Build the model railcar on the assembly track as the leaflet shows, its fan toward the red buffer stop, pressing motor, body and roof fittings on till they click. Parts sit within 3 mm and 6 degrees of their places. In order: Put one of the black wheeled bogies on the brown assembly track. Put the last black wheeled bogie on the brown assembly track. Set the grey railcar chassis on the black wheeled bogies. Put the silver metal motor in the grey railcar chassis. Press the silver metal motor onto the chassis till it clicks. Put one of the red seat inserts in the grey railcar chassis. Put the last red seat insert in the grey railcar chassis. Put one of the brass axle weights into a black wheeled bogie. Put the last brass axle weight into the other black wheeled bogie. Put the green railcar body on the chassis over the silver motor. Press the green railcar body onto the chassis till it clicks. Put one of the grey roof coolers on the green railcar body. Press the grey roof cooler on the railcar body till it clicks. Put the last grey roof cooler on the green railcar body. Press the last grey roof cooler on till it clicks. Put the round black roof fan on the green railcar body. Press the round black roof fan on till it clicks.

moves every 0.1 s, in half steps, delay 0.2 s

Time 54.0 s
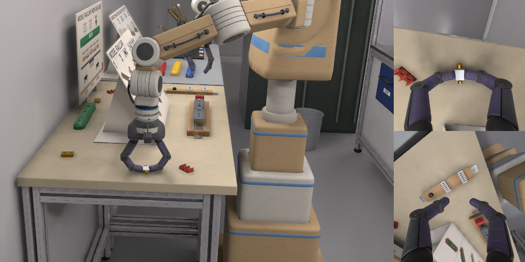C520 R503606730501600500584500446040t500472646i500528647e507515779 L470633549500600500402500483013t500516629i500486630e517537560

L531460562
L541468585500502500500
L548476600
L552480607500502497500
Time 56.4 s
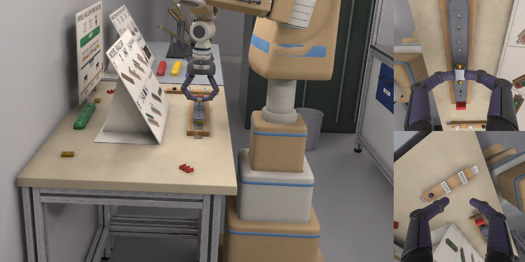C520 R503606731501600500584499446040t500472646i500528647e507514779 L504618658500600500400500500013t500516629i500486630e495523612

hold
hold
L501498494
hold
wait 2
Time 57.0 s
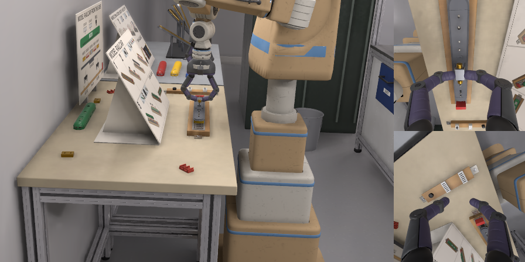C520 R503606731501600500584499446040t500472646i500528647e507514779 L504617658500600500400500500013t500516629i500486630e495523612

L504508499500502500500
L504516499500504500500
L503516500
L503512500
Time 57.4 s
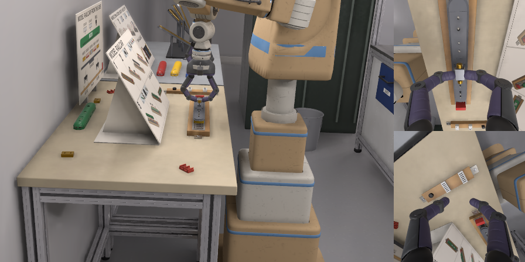C520 R503606731501600500584499446040t500472646i500528647e507514779 L504618657500600500400500501013t500516629i500486630e495524611

L502508499
L502508499
L502506499
L504506499
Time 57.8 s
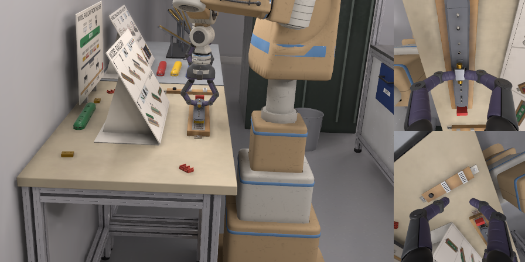C520 R503606731501600500584499446040t500472646i500528647e507514779 L504622657500600500400500502013t500516629i500486630e495526612

hold
hold
L502496499
L503490498
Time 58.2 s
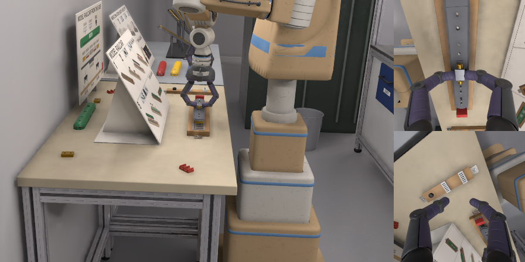C520 R503606731501600500584499446040t500472646i500528647e507514779 L504623657500600500400500502013t500516629i500486629e495527612

L504484499
L503482500
hold
L502494499
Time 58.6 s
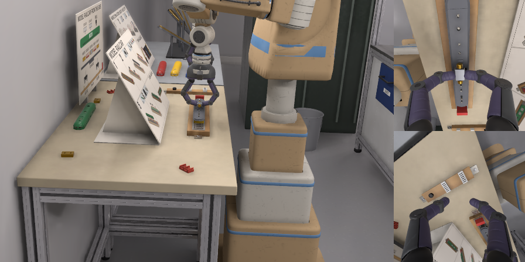C520 R503606731501600500584499446040t500472646i500528647e507515779 L504621657500600500400500502013t500516629i500486630e495526612

hold
hold
L503502500
L503508500
L503510500
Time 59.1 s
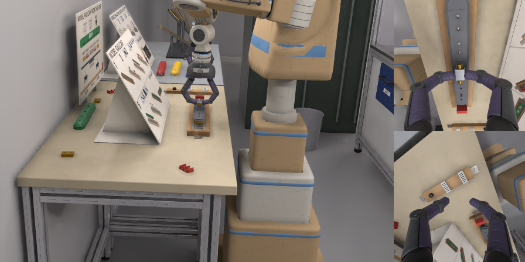C520 R503606731501600500584499446040t500472646i500528647e507514779 L504620657500600500400500502013t500516629i500486630e495525612

L503508500
L503506500
L502506499
hold
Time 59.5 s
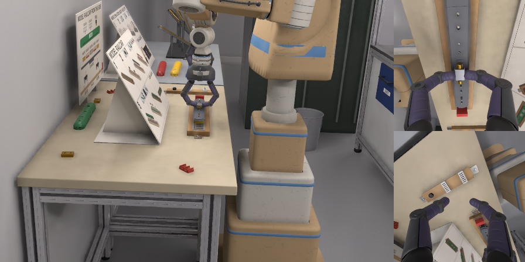C520 R503606731501600500584499446040t500472646i500528647e507514779 L504622658500600500400500502013t500516629i500486630e495527612

hold
Lt500497499i500507497
Lt500499500i500503499
Lt500501500i500499500
Lt500503500i500497500
Lt500506501i500495501
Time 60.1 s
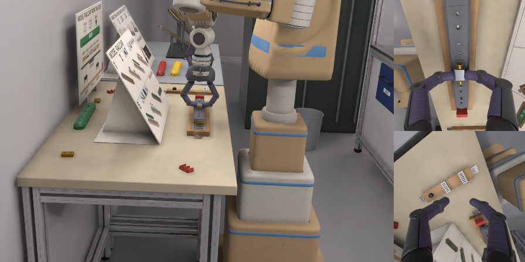C520 R503606731501600500584499446040t500472646i500528647e507515779 L504623658500600500400500502013t500516628i500486629e495527612

Lt500508501i500491501
Lt500509503i500490502
Li500492502
Lt500501501i500498501
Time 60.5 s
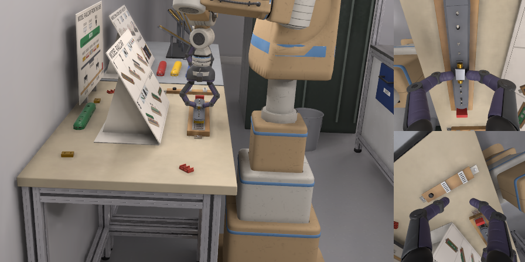C520 R503606731501600500584499446040t500472646i500528647e507515779 L504623658500600500400500502025t500522629i500480629e495527612

L503498500500500503500t500498500
hold
Li500501500
hold
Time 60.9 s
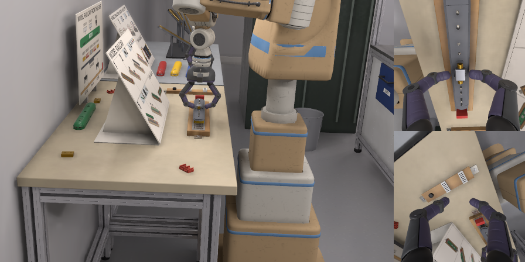C520 R503606731501600500584499446040t500472646i500528647e507514779 L504623658499600500400499502032t500525630i500476631e495528612

hold
L502488499
L502478499
L500478497
L500482497
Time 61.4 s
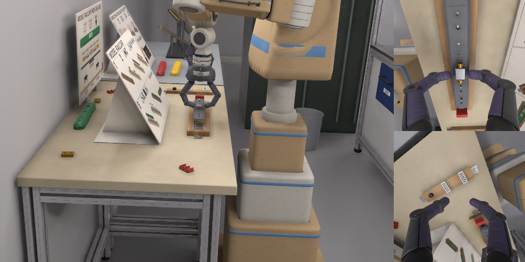C520 R503606731501600500584499446040t500472646i500528647e507514779 L504622658499600500400499502030t500524630i500477630e495527613

hold
hold
hold
Lt500496500i500505500
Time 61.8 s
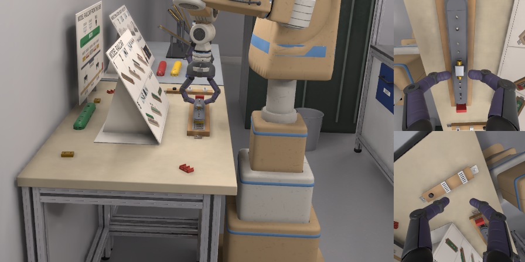C520 R503606731501600500584499446040t500472646i500528647e507514779 L503619657499600500400499502030t500524630i500477630e495525612

hold
Lt500496500i500505500
Lt500497500i500505500
Lt500497500i500505500
Lt500497500i500505500
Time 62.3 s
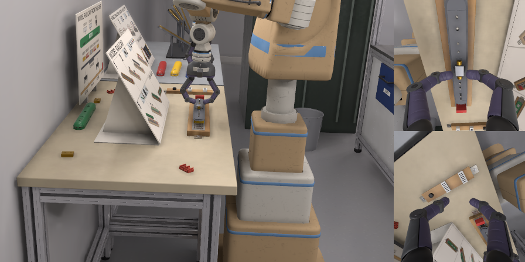C520 R503606731501600500584499446040t500472646i500528647e507514779 L503619657499600500400499502021t500520630i500482630e495525612

Lt500497500i500505500
Lt500496500i500505500
Lt500496500i500505500
Lt500496500i500505500
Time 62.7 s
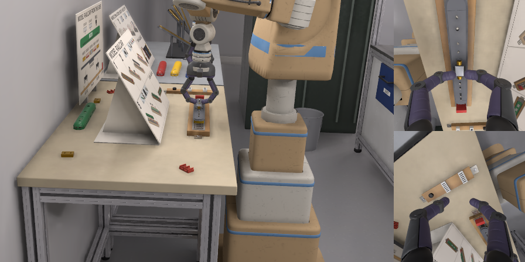C520 R503606731501600500584499446040t500472646i500528647e507514779 L504619657499600500400499502012t500516630i500487631e495525612

Lt500496500i500505500
Lt500496500i500505500
Lt500496500
Lt500495499
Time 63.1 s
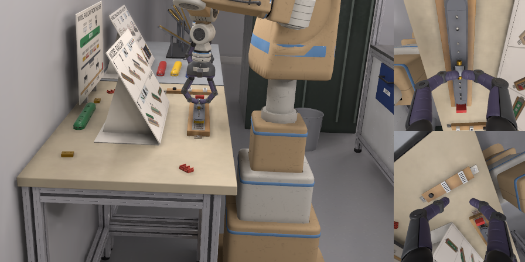C520 R503606731501600500584499446040t500472646i500528647e507514779 L503619657499600500400499502002t500511631i500493631e495525612

L502500499t500495500
L502504499t500498498i500505497
L502506499i500505497
L503510498t500499498
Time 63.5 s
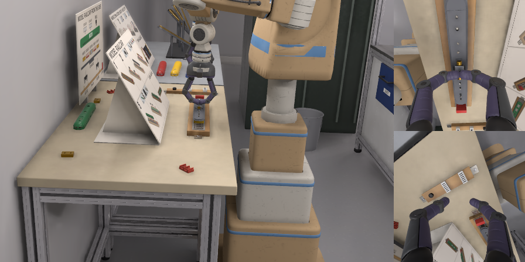C520 R503606731501600500584499446040t500472646i500528647e507514779 L503620657499600500400499502000t500507631i500494631e495525612

L502512499t500491494i500516490
L502516499t500483488i500525480
L503516498500500497500t500479485i500530474
L503516498t500480486i500529475
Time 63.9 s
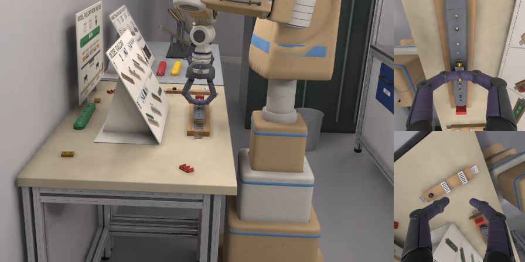C520 R503606731501600500584499446040t500472646i500528647e507514779 L503621657499600500400499502000t500507628i500496628e495526612

hold
hold
L504500499t500484489i500526480
L503486498t500497497i500509493
L502470493t500513502i500487501
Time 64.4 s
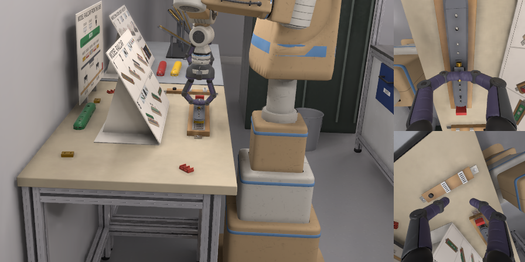C520 R503606731501600500584499446040t500472646i500528647e507515779 L503621657500600500400500502000t500506627i500496628e495526611

L503460485t500520503i500478502
L503468465500494500500
L498482443501488502500e510482439
L495494417500482500500
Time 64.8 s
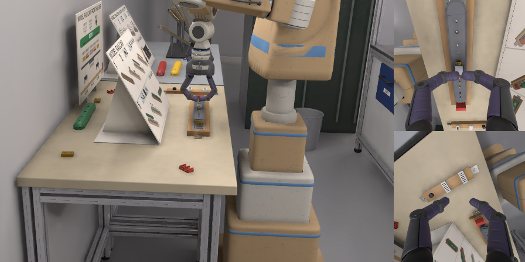C520 R503606731501600500584499446040t500472646i500528647e507514779 L503616656500600500400500502011t500516629i500489628e495523609

L495504397502478499500
L492508384500476500500t500500499
L491508379500474500500
L491506379500470500500
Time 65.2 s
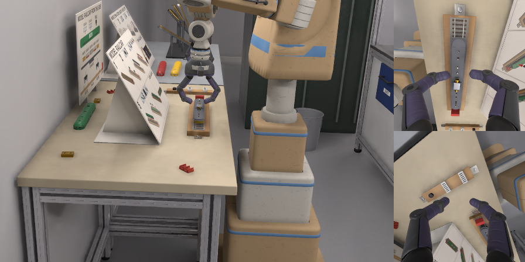C520 R503606731501600500584499446040t500472646i500528647e507514779 L502615640500600501400500490035t500527631i500475631e499521592

L494506383497470500500e565506402
L496506378497470500500e574506410
L497506383497472500500
L499510383498472501500
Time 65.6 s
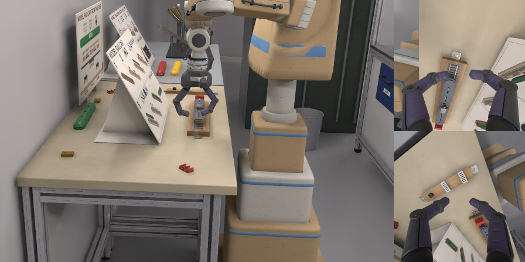C520 R503606731501600500584499446040t500472646i500528647e507514779 L500617614500600501405500470035t500526630i500475631e512524568

L502512384498474501500
L501514382498476501500
L498516382497478500500
L496518386497480500500
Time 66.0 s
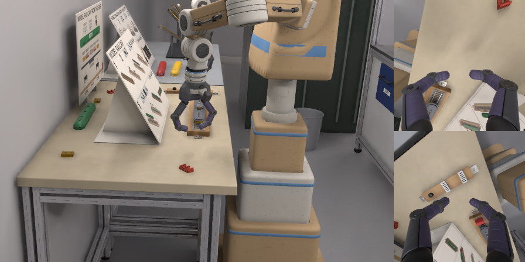C520 R503606730501600500584499446040t500472646i500528647e507514779 L499620589500600501413501451035t500526630i500475631e530528551

L494516395497482500500
L493512411498486501500
L493508429497490502500
L496506452496494501500
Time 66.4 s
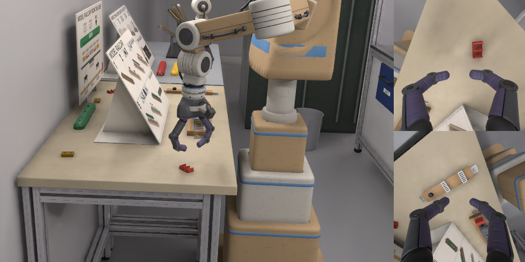C520 R503606730501600500584500446040t500472646i500528647e507514779 L498624565501600501421501439035t500526630i500475631e542532545

L496502472497496500500
L498498488
hold
hold
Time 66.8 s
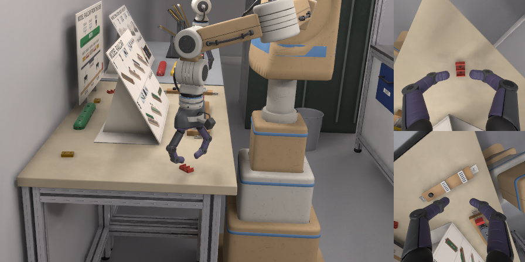C520 R503606730501600500584500446040t500472646i500528647e507514779 L497626553501600501424501434035t500526630i500475631e544533544

hold
hold
hold
L502496506
hold
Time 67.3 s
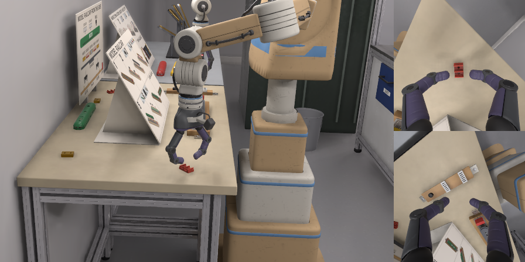C520 R503606730501600500584500446040t500472646i500528647e507514779 L496626552500600500425500434035t500526630i500475631e544533544

hold
L501496502
hold
L501498502
L502508503500498500500
L502520503
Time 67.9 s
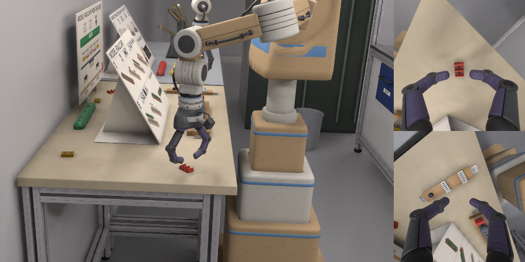C520 R503606730501600500584500446040t500472646i500528647e507514779 L496626553500600500425500434035t500526630i500475631e543533544

L502526503498498501500
L504524502
L504518502
L502514503501500502500
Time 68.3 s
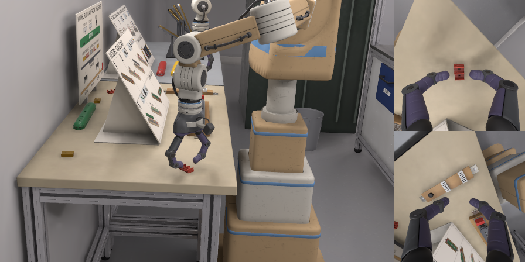C520 R503606730501600500584500446040t500472646i500528647e507514779 L496630553501600500425500433035t500526630i500474631e542534545

L501506502
L501500502
hold
hold
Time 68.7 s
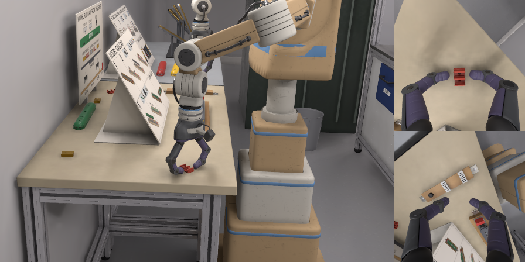C520 R503606731501600500584500446040t500472646i500528647e507514779 L496633553500600500426500433035t500526630i500475630e542535545

Lt500495501i500504501
hold
Li500504501
Lt500498500i500504500
Lt500498500i500505500
